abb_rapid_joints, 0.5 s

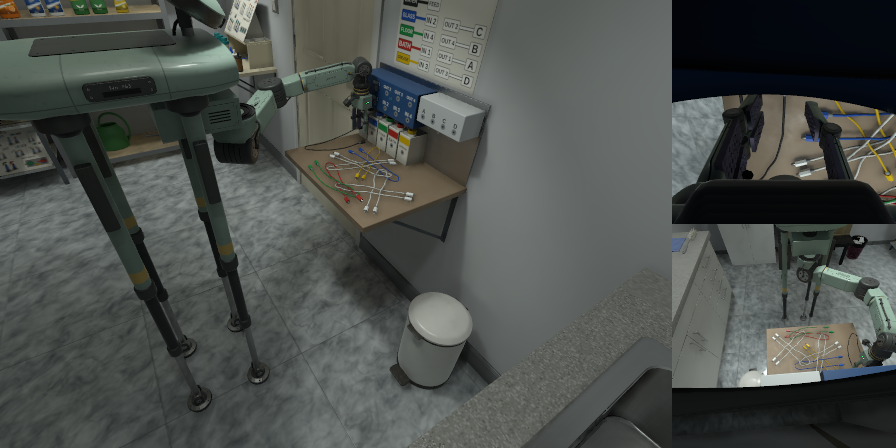R joints -56 95 80 73 -90 -97 -20, 821 206 883, 7 1 -100, 5 -100 -1, 48. Torso joints 603. Base. Camera -9 -960 1495, 41 66 -63, 86 -51 2
MoveAbsJ [-55.8,95.0,80.1,72.8,-90.0,-97.2,-20.4], vmax, fine, tool0;
g_MoveTo 48.0;
Set_torso [603.4];
Set_base [0.0,0.0,0.0];

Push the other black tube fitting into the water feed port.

MoveAbsJ [-55.8,94.8,80.8,72.6,-90.2,-96.6,-20.4], vmax, fine, tool0;
g_MoveTo 24.0;
